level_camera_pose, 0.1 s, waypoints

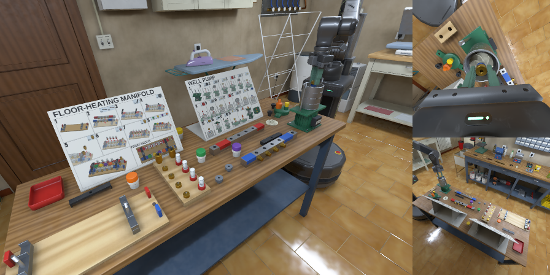R 502 282 931, 0 100 0, 13 0 -99, 26. Base. Camera 1297, -2 52 85, 100 4 0
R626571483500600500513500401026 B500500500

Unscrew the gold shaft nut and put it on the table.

R626571483500600500557500418000
